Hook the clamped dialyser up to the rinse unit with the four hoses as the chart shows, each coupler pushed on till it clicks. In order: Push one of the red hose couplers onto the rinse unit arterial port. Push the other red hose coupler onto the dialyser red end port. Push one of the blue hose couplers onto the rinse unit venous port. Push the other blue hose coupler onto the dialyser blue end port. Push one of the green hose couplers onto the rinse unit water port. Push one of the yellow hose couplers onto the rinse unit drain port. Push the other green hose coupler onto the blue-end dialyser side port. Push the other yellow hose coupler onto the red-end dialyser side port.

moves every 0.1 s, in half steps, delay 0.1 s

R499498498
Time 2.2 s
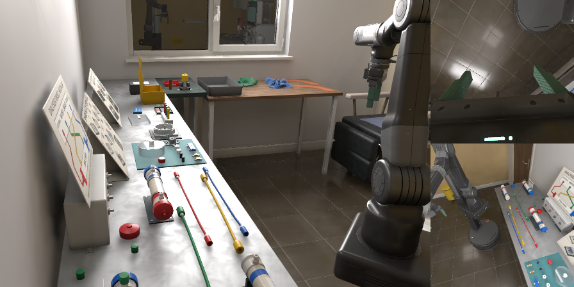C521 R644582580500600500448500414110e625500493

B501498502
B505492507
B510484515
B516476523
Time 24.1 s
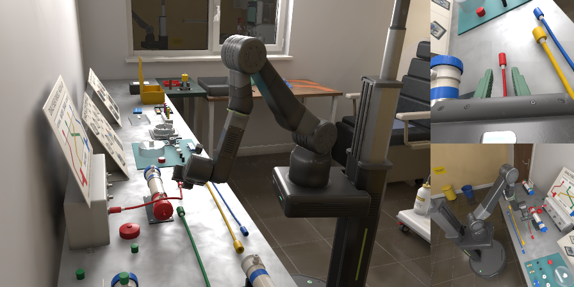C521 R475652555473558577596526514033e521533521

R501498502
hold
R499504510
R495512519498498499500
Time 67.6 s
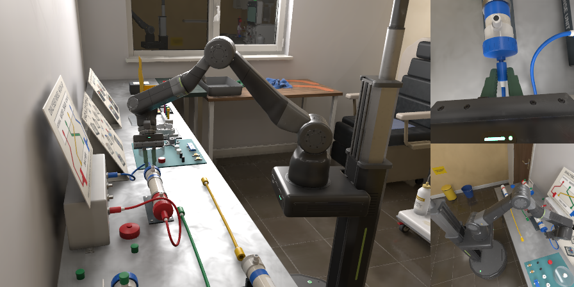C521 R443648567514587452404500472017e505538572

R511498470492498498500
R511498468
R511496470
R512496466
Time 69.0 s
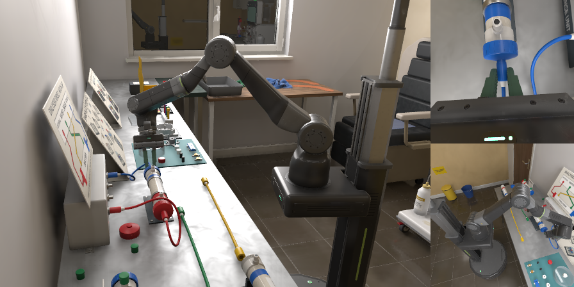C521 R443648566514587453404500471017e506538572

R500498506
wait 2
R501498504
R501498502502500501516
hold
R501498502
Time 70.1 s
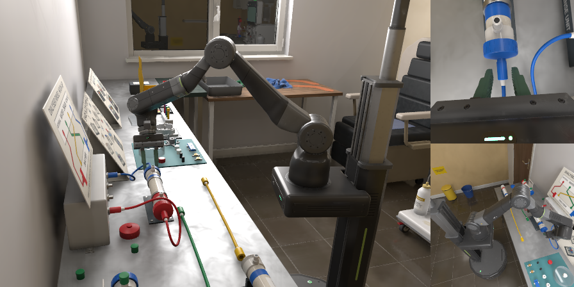C521 R443648567514587452404500471033e505538572

R500486506
R498474514500500500505
R499458518
R501446517502502499500
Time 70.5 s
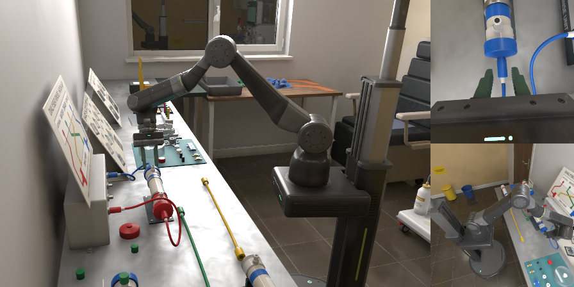C521 R443645568514587453404500471033e506538573

R512448503514504496500
R521458483524504490500
R531462465530506488500
R537464457534506489500
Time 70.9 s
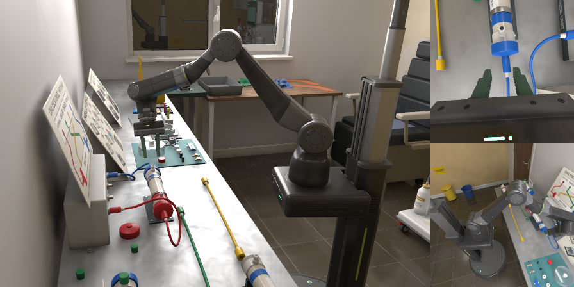C521 R445635569516590460404506474038e511532570

R541462451535506493500
R542460447536506498500
R542462447535504502500
R543466446534502505500
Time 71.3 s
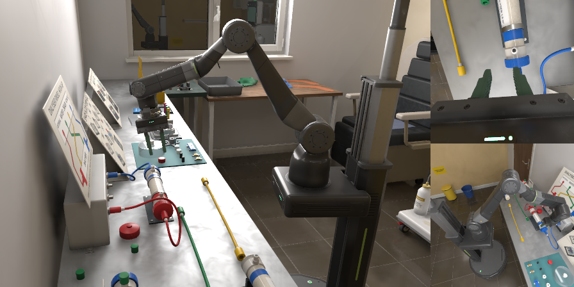C521 R453627559520597483403517481038e520523558

R543474444535502508500
R544480440534500512500
R545490438531498517500
R545500436527496522500
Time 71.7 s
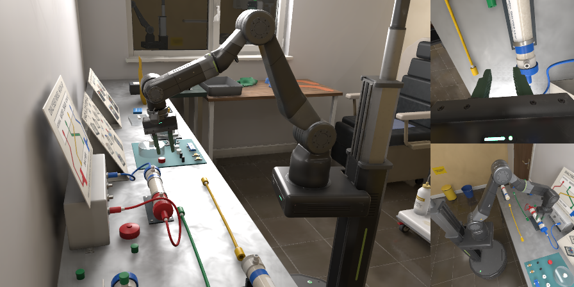C521 R461621547514599508402515487038e532515547

R544512432524494526500
R545522428520492526500
R546536426515490529500
R547544424508486531500
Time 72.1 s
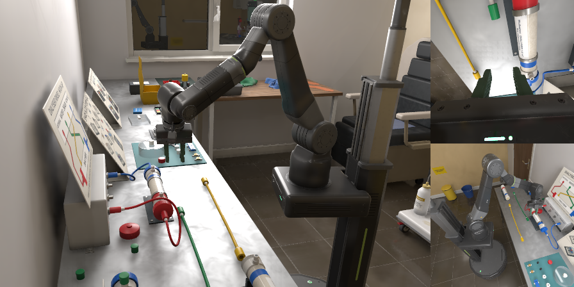C521 R471624532496596527401500484038e543511537

R547550424502484530500
R541552429499482527500
R527560447496486520500
R515564469495490511500
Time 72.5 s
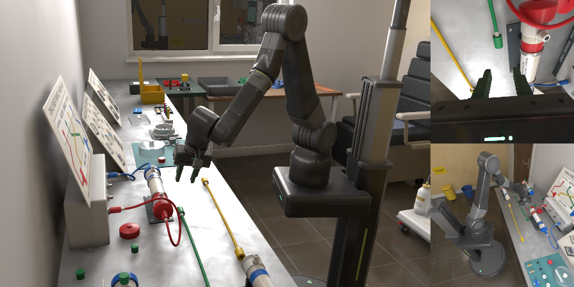C521 R480634516472592529406480473038e549512527

R503556490
R496538501498498501500
R496518505
hold
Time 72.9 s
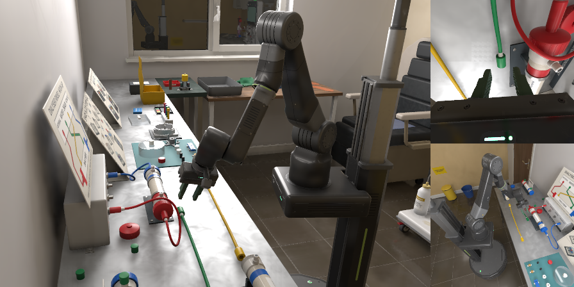C521 R481646511466591525408474469038e545516521

hold
hold
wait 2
R499498504
hold
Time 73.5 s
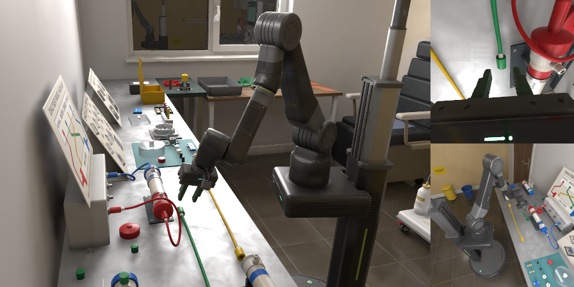C521 R481646512466591525409474469038e544517521

hold
hold
R496512505
R491526508502502501500
R486540513502504501500
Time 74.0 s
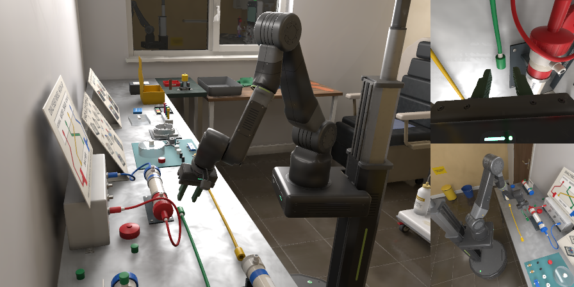C521 R480647512466591525409474469038e543517521

R482548513
R484546512502502501500
R487538511
R491532510
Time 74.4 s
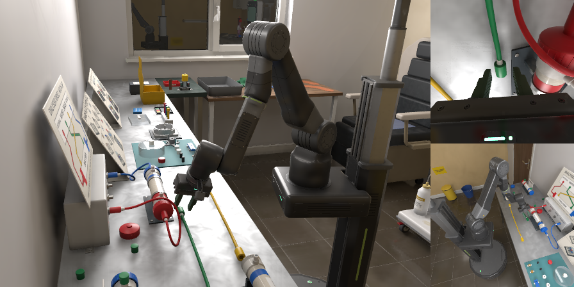C521 R477657514466590527408475471038e535524517

R493526510
R498514508
hold
R499504504498500501463
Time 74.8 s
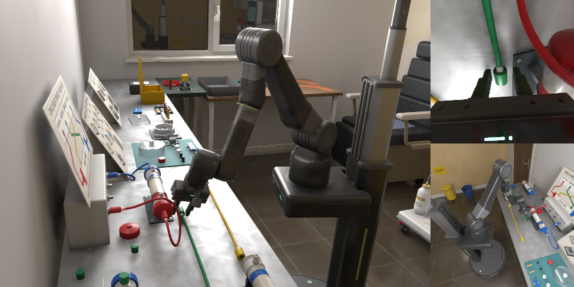C521 R475662516466590528408475471037e531527516

hold
hold
hold
hold
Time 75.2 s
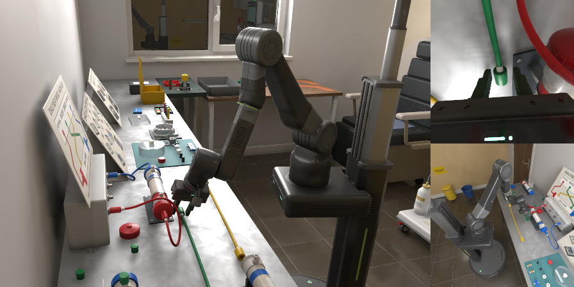C521 R475662516466590527408474471036e531527517

hold
R500494500
R501484498
R503468497
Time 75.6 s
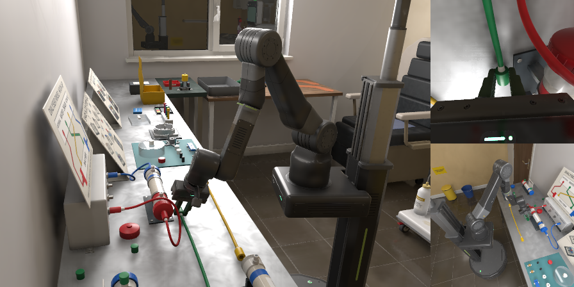C521 R475662516466590527408474471022e531527517

R505454495
R506456493
R503470497
R501484498
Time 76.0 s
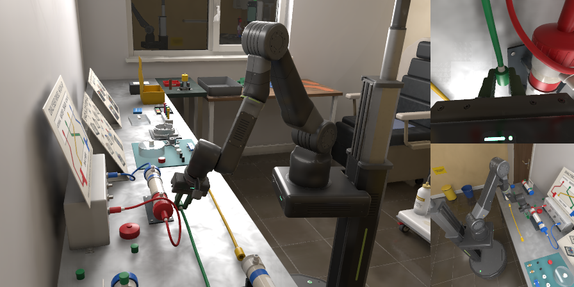C521 R475654514466590527408474471022e536523519

hold
R502498501
hold
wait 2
R497488503503492497500
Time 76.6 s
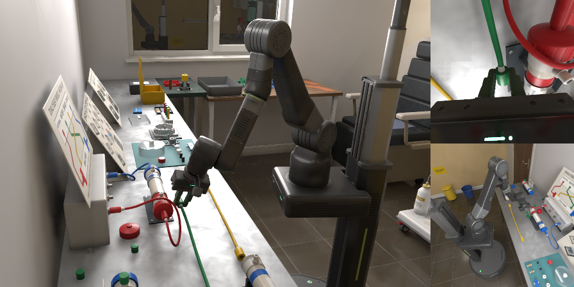C521 R475653514466590527408474471022e537522519

R491474504504484495500
R482458505503476490500
R477446508504470487500
R471442506506466485500
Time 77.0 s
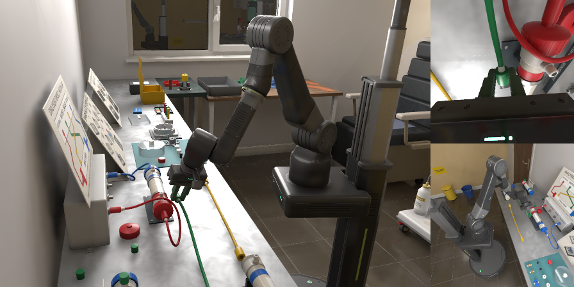C521 R472646514467591524412480458022e539519522

R469444506506464487500
R470450504506460487500
R470456504504456487500
R470460502503452488500
